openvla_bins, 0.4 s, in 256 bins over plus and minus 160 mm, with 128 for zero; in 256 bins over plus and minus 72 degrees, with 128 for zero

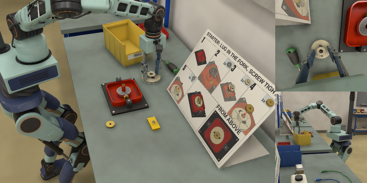R 61 -86 1206, 0 77 63, -86 33 -40, 52. Base. Camera 729, 0 -78 -63

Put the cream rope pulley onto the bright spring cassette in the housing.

128 128 128 128 128 128 54 128 128 128
